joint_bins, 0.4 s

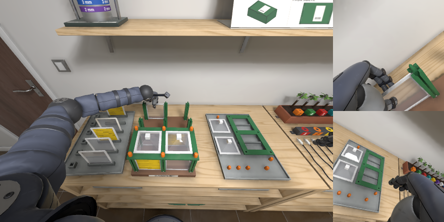R joints 42 99 -31 131 79 -65 41, 421 -370 350, 0 0 -100, 100 0 0, 96, tips 15 -12 123, 21 106 124, 4 106 125, -13 107 122, -28 104 102. L joints 71 45 -84 83 40 -58 66, 679 284 160, 8 2 -100, -97 -24 -9, 15, tips 15 -32 124, 24 -62 125, 6 -62 125, -10 -41 59, -22 -41 53. Torso joints 837. Base. Head 18 44. Camera 128 25 693, 68 22 -70, 31 -95 0

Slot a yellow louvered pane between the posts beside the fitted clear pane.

128 128 128 128 128 128 128 255 128 128 128 128 128 128 128 128 128 128 128 128 128 128 128 130 129 129 130 130 126 127 47 128 128 128 128 128 128 128 128 128 128 129 131 129 131 131 128 128 128 128 128 128
